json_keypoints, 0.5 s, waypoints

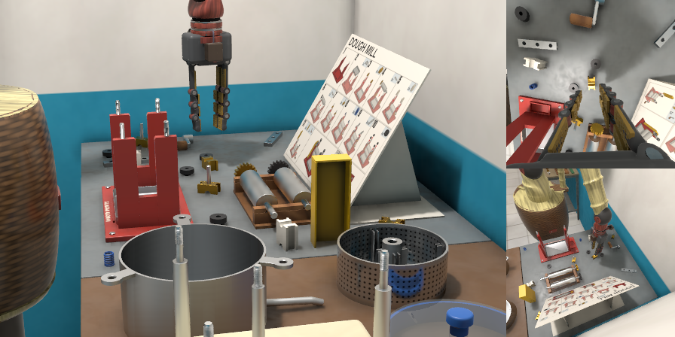R 525 195 107, -1 -1 -100, 99 14 -1, 38. Camera 126 -1412 523, 28 91 -30, 95 -30 -1
{"arm": {"points": [526.2, 196.4, 227.3, 496.4, 191.0, 107.7, 553.5, 198.8, 106.9]}}

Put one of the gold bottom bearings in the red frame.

{"arm": {"points": [526.1, 198.3, 147.6, 497.9, 194.0, 27.5, 555.0, 201.9, 27.7]}}
